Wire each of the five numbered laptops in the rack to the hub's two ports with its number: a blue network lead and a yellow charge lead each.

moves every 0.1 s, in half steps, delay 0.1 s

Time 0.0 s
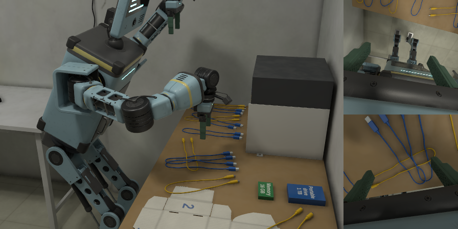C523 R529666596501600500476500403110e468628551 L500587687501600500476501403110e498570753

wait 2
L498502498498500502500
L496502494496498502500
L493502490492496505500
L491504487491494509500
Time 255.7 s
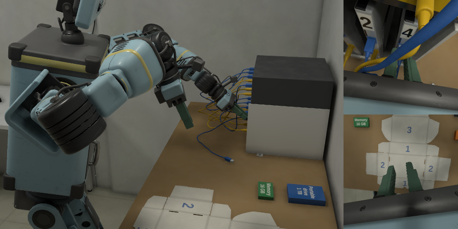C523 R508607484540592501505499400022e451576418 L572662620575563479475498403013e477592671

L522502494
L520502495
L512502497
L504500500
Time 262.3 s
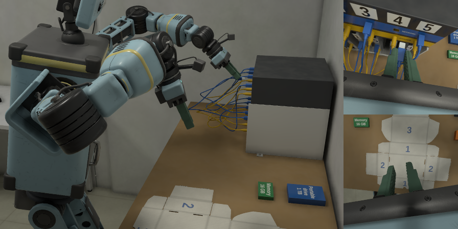C523 R509607484540592501504499400022e451575418 L566626635567571480474498403013e463576681

L510522501
hold
hold
hold
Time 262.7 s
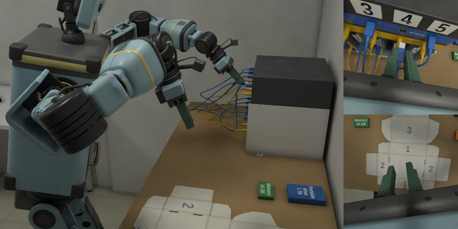C523 R509607484540592501504499400022e451575418 L568630635568571481474498403013e464578681

hold
L512490501
L524480502500498498500
L526484500
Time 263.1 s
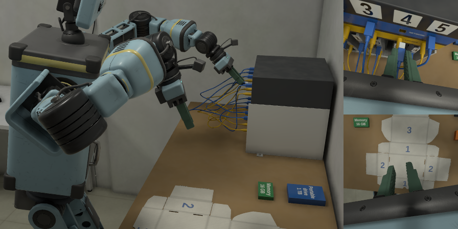C523 R509607484540592501504499400022e451575418 L570628635568571481474498403013e465578680

L520496495
L518500495
L518500497
L520500495
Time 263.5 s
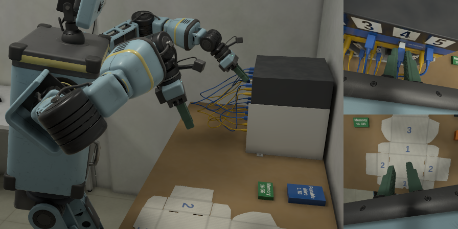C523 R509607484540592501504499400022e451575418 L574627635568571481475498403013e468578677

L526500492
L528502492
L528502492
hold
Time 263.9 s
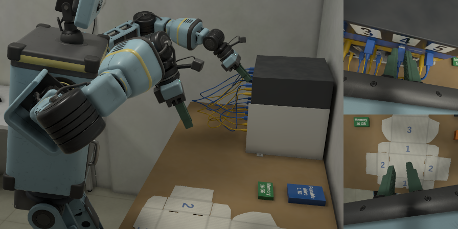C523 R508607484540592501505499400022e451575418 L576627634567572482476498403013e471579675

L518502495
L510502497
L502500498
L502500498
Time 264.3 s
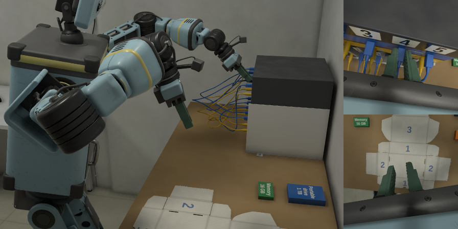C523 R509607484540592501504499400022e451576418 L577627634568571482475499403013e470579676

hold
hold
L502500498500502500510
L502500498500502500509
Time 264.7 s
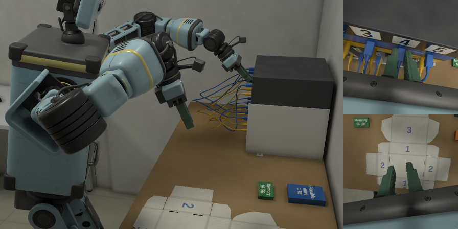C523 R509607484540592501504499400022e451575418 L577627634568571481475499403019e470579676

L502500498
hold
L488492503
L467476510498500498500e469484522
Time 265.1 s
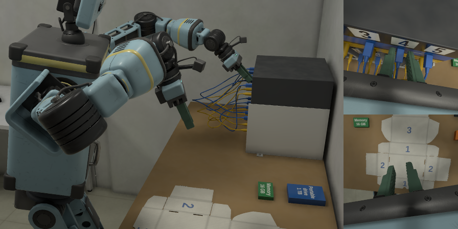C523 R509607484540592501504499400022e451575418 L576627634568571481475499403022e469579676

L443460518
L425452523500498500500
L414458526502498504500
L408460529502500506500
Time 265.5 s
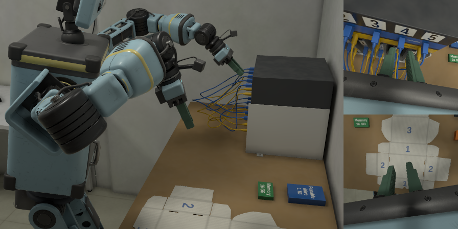C523 R509607484540592501504499400022e451575418 L563619638569570482475499403022e456575685

L427472523501500508500e442498532
L465488513
L492500503
hold
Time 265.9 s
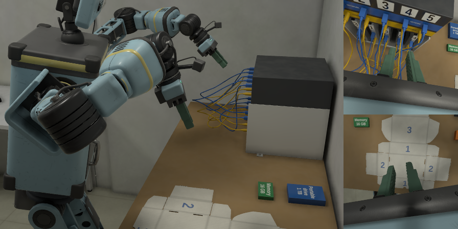C523 R509607484540592501504499400022e451575418 L551614642566573482476498403022e449575690

hold
hold
L500498500
L500498502
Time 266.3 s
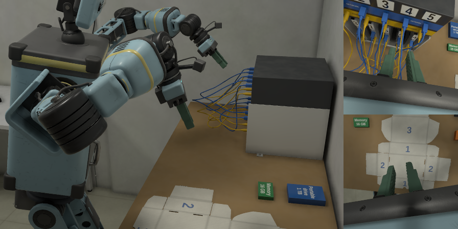C523 R509607484540592501504499400022e451575418 L551614642566573482476498403022e449575690

L500498502
hold
hold
hold
L461486513502500504540
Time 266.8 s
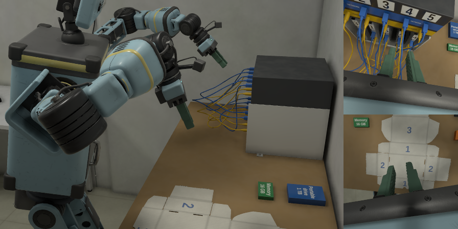C523 R509607484540592501504499400022e451575418 L551614642566573482475498403022e449575690

L422472526503500508540
L402466533503500510540
L400470533503500512540
L404468531503502514540
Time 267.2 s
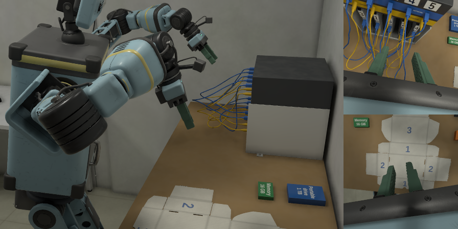C523 R509607484540592501504499400022e451575418 L533607648562577484476499403068e435580696

L406468531503502514540
L404468531503500512528
L406470531503500512500
L422474526503500510500
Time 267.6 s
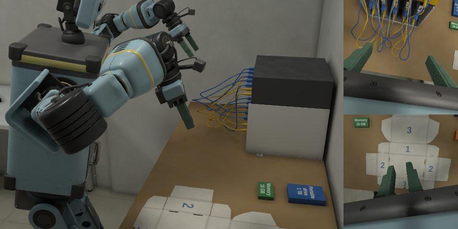C523 R509607484540592501504499400022e451575418 L515601654556582485476499403110e423587700

L441480518503500508500
L469490510
hold
hold
